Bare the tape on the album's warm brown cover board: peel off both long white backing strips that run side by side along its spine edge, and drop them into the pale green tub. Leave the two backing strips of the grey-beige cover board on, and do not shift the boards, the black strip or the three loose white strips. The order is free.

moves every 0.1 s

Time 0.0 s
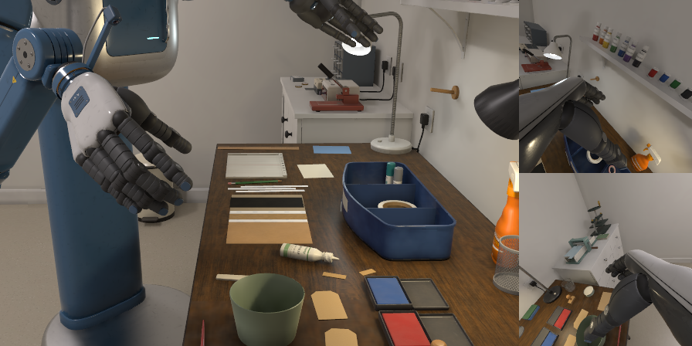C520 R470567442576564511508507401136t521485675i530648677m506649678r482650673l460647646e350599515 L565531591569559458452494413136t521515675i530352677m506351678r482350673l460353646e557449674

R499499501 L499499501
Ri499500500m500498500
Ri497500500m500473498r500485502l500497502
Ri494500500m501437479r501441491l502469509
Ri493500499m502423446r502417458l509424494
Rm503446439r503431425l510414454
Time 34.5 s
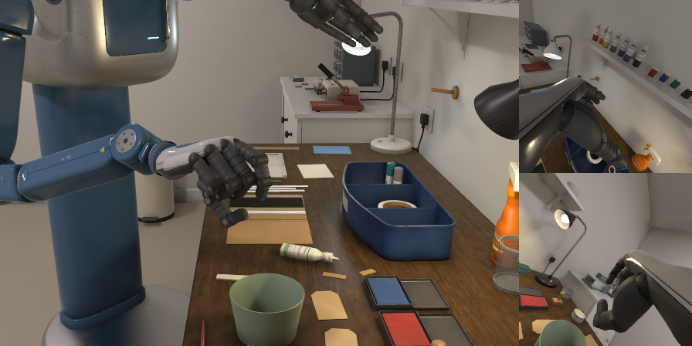C520 R498593461558565452551424458025t524534655i524599656m509562606r486557594l469555585e347608539 L566531591569559458451494413136t521515675i530352677m506351678r482350673l460353646e557449674

R497472502503499503500l501500500
R497479501
R498489501
R498495500500500500500
R499499500
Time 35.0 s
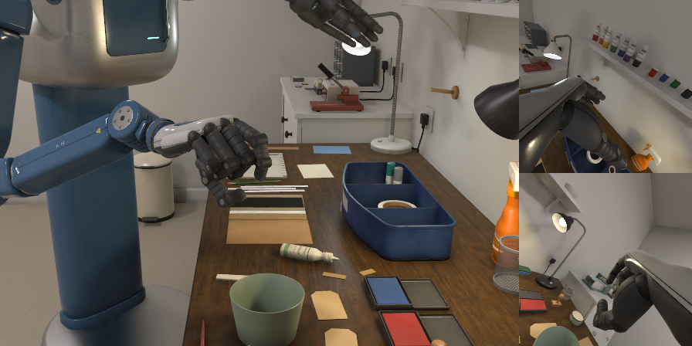C520 R497586462557568454553427457025t524534655i524599656m509562606r486557594l470555585e346605531 L566531591569559458451494413136t521515675i530352677m506351678r482350673l460353646e557449674

hold
hold
hold
hold
hold
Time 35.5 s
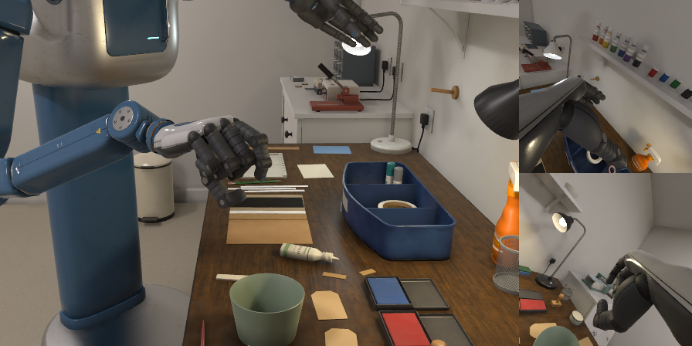C520 R497586462557568454553427457025t524534655i524599656m509562606r486557594l470555585e346605531 L566531591569559458451494413136t521515675i530352677m506351678r482350673l460353646e557449674

hold
hold
hold
hold
hold
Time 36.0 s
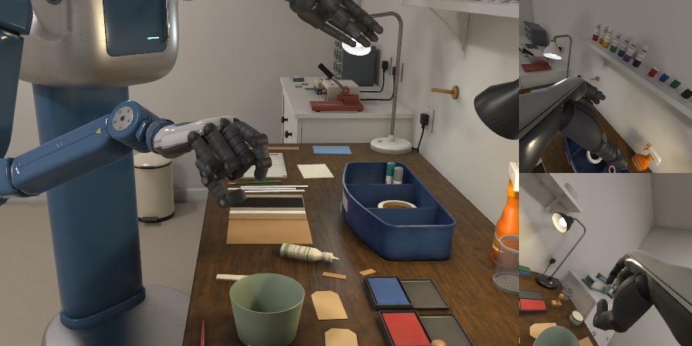C520 R497586462557568454553427457025t524534655i524599656m509562606r486557594l470555585e346605531 L566531591569559458451494413136t521515675i530352677m506351678r482350673l460353646e557449674

done
